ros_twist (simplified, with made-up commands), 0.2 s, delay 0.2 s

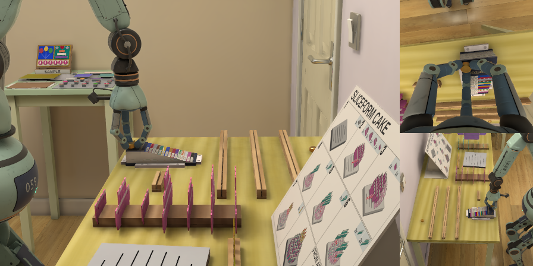R 296 75 59, 1 0 -100, 60 80 0, 17, tips 0 -17 146, 14 8 146, -14 8 146. Base. Camera 543 -1264 463, -5 96 -27, 100 5 -2

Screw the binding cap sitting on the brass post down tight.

twist: {linear: {x: 0.004, y: 0.003, z: -0.001}, angular: {x: 0.00, y: 0.00, z: -1.98}}
gripper: {position: 0.002}
thumb: {thumb_x: 0.000, thumb_y: 0.000, thumb_z: 0.000}
index: {index_x: 0.000, index_y: 0.000, index_z: 0.000}
middle: {middle_x: 0.000, middle_y: 0.000, middle_z: 0.000}
cmd_vel: {linear: {x: 0.000, y: 0.000}, angular: {z: 0.00}}
